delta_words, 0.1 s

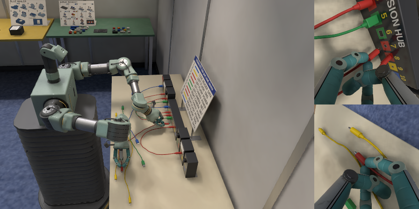R -150 1110 903, 6 73 -68, -5 68 73, 14, tips 0 29 102, 8 1 144, -9 2 144. L 80 1078 1228, 63 75 18, 72 -66 21, 14, tips 0 -28 101, 8 0 146, -9 -3 145. Base. Camera 1127, 2 60 80, 100 -4 0

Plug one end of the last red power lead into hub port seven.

R left 1 down 2 away 1 tipaway 0 close 14t500499500i489499494m511499495 L right 8 down 4 near 4 cw 2 close 14t500500500i488501494m512500495 B500500500
